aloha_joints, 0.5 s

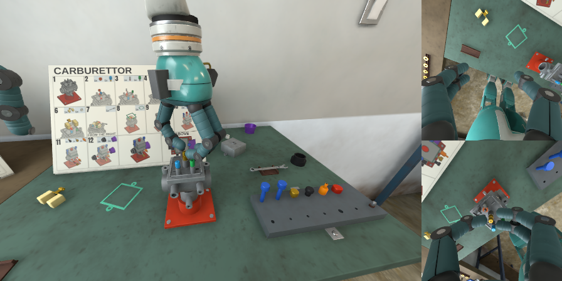R joints 91 34 -75 100 -93 87 34, 411 -5 143, 0 0 -100, -64 -77 0, 13, tips 0 -16 129, 12 15 131, -12 14 131. L joints 89 79 -71 125 -81 86 -4, 369 235 219, 1 0 -100, 34 -94 0, 80, tips 0 49 146, 12 -48 146, -12 -48 146. Torso joints 480. Base. Head -9 29. Camera 198 -14 281, 87 -13 -48, -15 -99 0
[1.561, 1.385, -1.242, 2.184, -1.405, 1.492, -0.075, 0.63, 0.000, 0.049, 0.146, 0.012, -0.048, 0.146, -0.012, -0.048, 0.146, 1.595, 0.599, -1.314, 1.743, -1.628, 1.514, 0.594, 0.11, 0.000, -0.016, 0.129, 0.012, 0.015, 0.131, -0.012, 0.014, 0.131, 0.480, 0.000, 0.000, 0.000, -0.150, 0.500]

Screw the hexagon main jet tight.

[1.560, 1.384, -1.242, 2.183, -1.405, 1.492, -0.075, 0.64, 0.000, 0.049, 0.146, 0.012, -0.048, 0.146, -0.012, -0.048, 0.146, 1.613, 0.582, -1.332, 1.723, -1.622, 1.498, -0.524, 0.11, 0.000, -0.015, 0.130, 0.012, 0.015, 0.131, -0.012, 0.015, 0.131, 0.480, 0.000, 0.000, 0.000, -0.147, 0.499]
